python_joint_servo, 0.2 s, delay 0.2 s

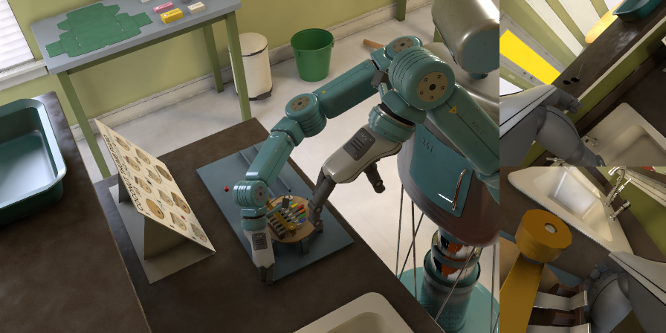R joints 77 14 -81 49 98 -52 -43, 607 -54 6, 0 0 -100, 38 92 0, 7, tips 17 31 107, 18 61 108, 6 44 74. L joints 127 20 -57 45 64 -108 20, 564 240 525, 0 0 -100, -100 0 0, 96, tips 15 12 123, 21 -106 124, 4 -106 125. Torso joints 353. Base. Camera 876 701 1137, -25 -69 -68, -89 44 -13
right.servo_j([1.344, 0.252, -1.413, 0.860, 1.710, -0.908, -0.752])
right.gripper.move(0.007)
right.move_thumb(0.017, 0.031, 0.107)
right.move_index(0.018, 0.061, 0.108)
right.move_middle(0.006, 0.044, 0.074)
left.servo_j([2.215, 0.350, -0.999, 0.790, 1.114, -1.878, 0.343])
left.gripper.move(0.096)
left.move_thumb(0.015, 0.012, 0.123)
left.move_index(0.021, -0.106, 0.124)
left.move_middle(0.004, -0.106, 0.125)
torso.move(0.353)
base.move(0.000, 0.000, 0.000)

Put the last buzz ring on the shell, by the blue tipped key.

right.gripper.move(0.002)
right.move_thumb(0.018, 0.035, 0.104)
right.move_index(0.019, 0.056, 0.105)
right.move_middle(0.006, 0.044, 0.072)
